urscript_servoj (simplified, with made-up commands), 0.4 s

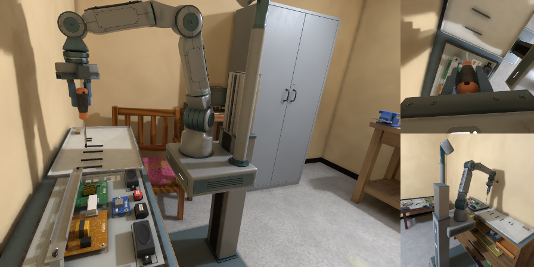R joints -41 14 -40 96 11 75 -119, 507 70 269, -3 3 -100, -89 -46 1, 31. Torso joints 486. Base. Camera 434 863 417, -39 -87 -30, -92 38 9
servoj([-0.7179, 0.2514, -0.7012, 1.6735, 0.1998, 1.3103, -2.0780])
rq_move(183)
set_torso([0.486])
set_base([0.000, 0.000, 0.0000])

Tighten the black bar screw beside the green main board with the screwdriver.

servoj([-0.7029, 0.3407, -0.5692, 1.5822, 0.2080, 1.3060, -2.5526])
rq_move(204)
set_base([0.000, 0.000, 0.0003])
